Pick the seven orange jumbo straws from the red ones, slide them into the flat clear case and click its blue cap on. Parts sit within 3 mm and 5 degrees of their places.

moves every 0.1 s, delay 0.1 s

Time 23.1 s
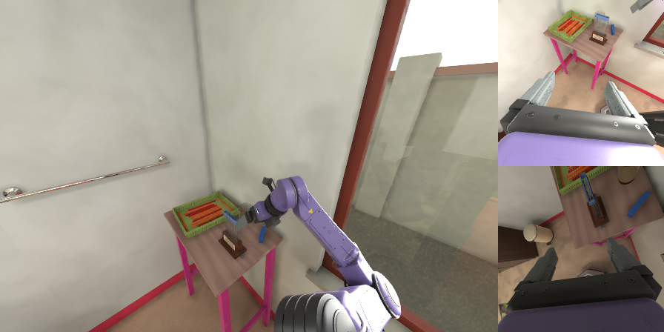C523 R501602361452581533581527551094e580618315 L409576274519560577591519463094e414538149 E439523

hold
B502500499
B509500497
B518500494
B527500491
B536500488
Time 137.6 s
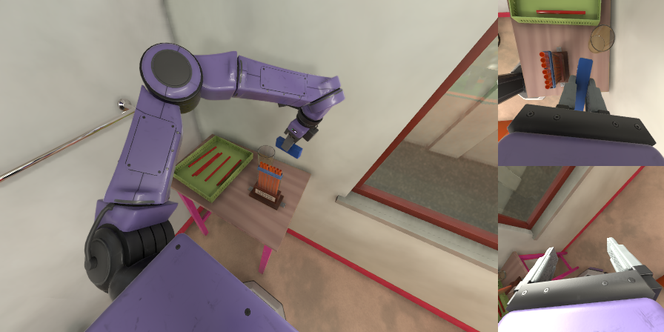C549 R634592213538581544542527414094e579607140 L529600356477595520565499576021e460528326 E535549

L466513471499486501500
L480515483499492501500
L492512492
hold
hold
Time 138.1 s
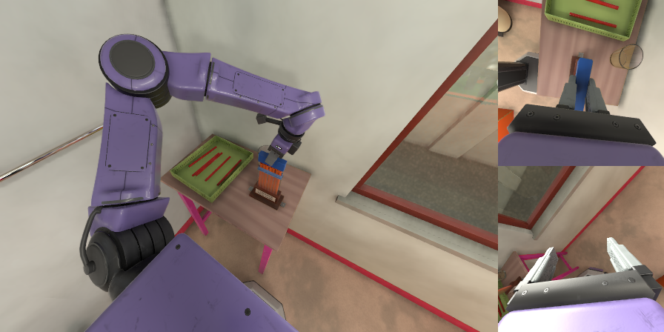C549 R634592213538581544542527414094e579607140 L518604347474595515552501585021e453527326 E535549

hold
hold
L500501501
hold
L500503502
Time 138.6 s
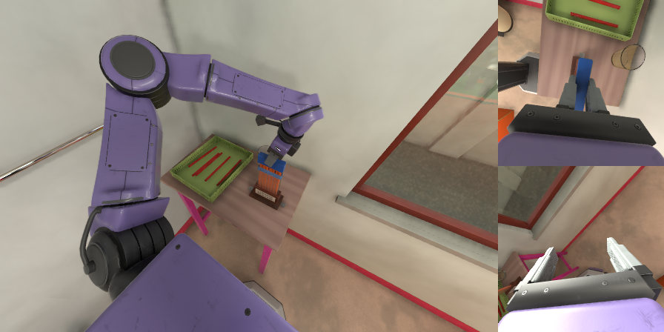C549 R634592213538581544542527414094e579607140 L518605347474595515552501585021e453527326 E535549

L500504501
L500506501
L500507500
L500507500
L499507500
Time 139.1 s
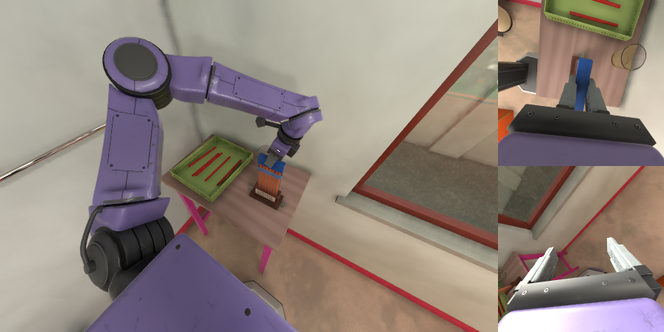C549 R634592213538581544542527414094e579607140 L518607347474595515552501585021e454529327 E535549

L499507500
L499507500
L500507500
L500507500
L500507500
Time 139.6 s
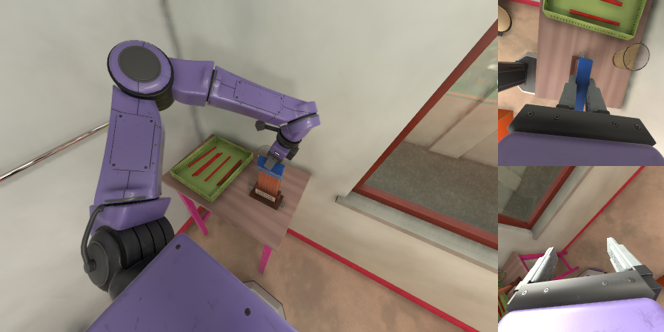C549 R634592213538581544542527414094e579607140 L518610347474595515552501585021e454530328 E535549

L500507500
L500507500
L500508500
L500508500
L500507500
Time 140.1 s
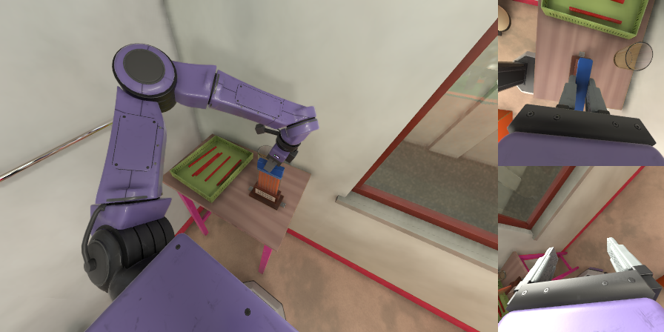C549 R634592213538581544542527414094e579607140 L518613347474595515552501585021e455531329 E535549

L499506500
hold
hold
L500500501
hold
